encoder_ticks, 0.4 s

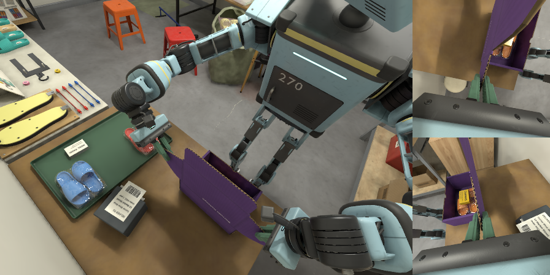R joints 77 37 -46 70 102 -83 -68, 586 -197 966, 0 73 -68, 100 0 0, 8. L joints 98 30 -72 77 88 -87 -45, 584 149 986, 1 -27 -96, -100 -2 0, 8. Torso joints 461. Base. Camera 776 40 1498, -50 -30 -81, -64 75 12
2926,2465,1521,2848,3205,1108,1270,8,3159,2393,1228,2920,3050,1054,1541,8,461,0,0,2048

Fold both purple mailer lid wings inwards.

2918,2473,1523,2867,3201,1121,1289,0,3157,2397,1229,2931,3047,1056,1563,0,461,0,0,2048
